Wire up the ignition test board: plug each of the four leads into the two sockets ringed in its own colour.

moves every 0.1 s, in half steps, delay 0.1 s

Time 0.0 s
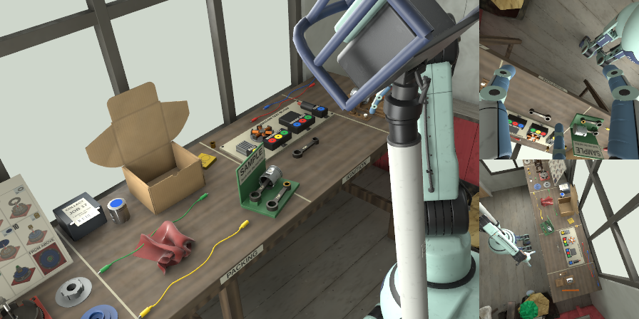C535 R608673543500600499429499430142t500418647i571541647m429541647e587585463

hold
R500494500
R500482500e500484500
R500466500e502466501
R499454502e503456499
R499450502e501456498
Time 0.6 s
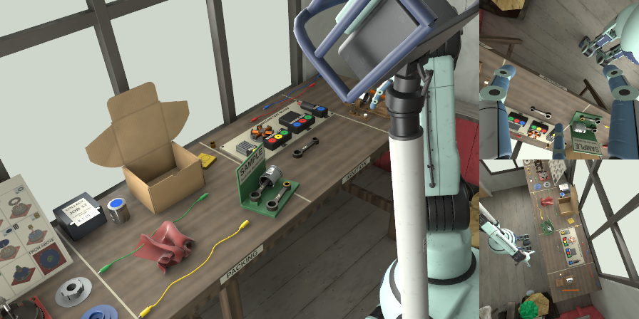C535 R608667543500600499429499430142t500418647i571541647m429541647e587581462

R499452502e501456498
R500456500e503456499
R500460500500500500500e502456501
R499460502e502454501
R500464500e504452502
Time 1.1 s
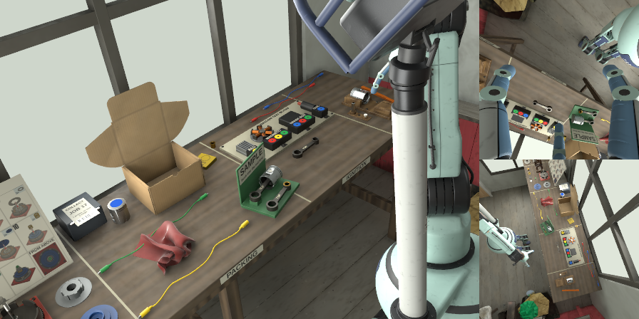C535 R608654543499600499429499430142t500418647i571541647m429541647e588569462

R501474498e504452505
Re503466506
hold
R502504496
hold
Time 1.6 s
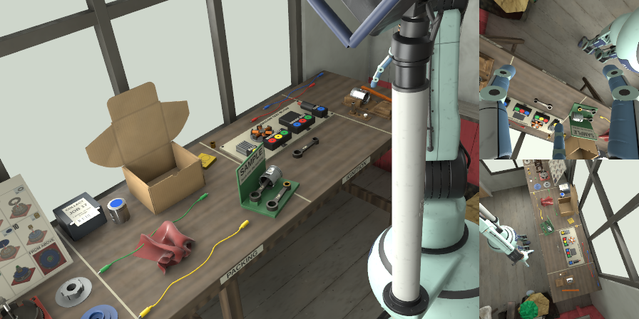C535 R608650544500600499429499430142t500418647i571541647m429541647e589559463

hold
R498498504
hold
hold
hold
